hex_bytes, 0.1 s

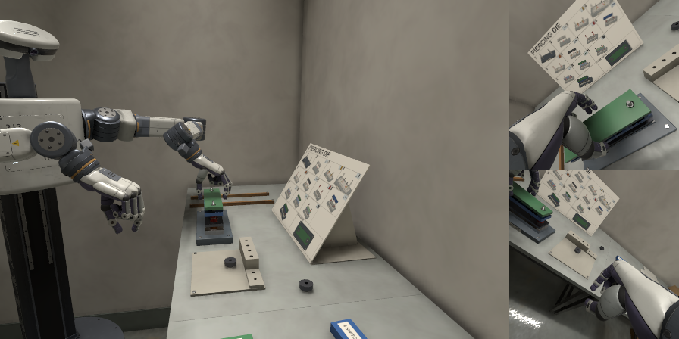R -276 269 640, 5 100 1, 99 -5 14, 8, tips 15 30 124, 15 63 125, 7 43 74, -10 40 66, -22 39 59. L -138 310 1003, -1 100 0, -99 -1 -17, 65, tips 15 -7 125, 24 -86 126, 7 -86 125, -10 -40 66, -21 -39 60. Base. Camera 1209, 0 22 98, 100 0 0

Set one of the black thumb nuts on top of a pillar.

800800800800800800EA38008008008008008008008008008008008008008008008617EF7A080D80487F6838007BB7FA7F38148008008008008008008007FE7F97F3800800800
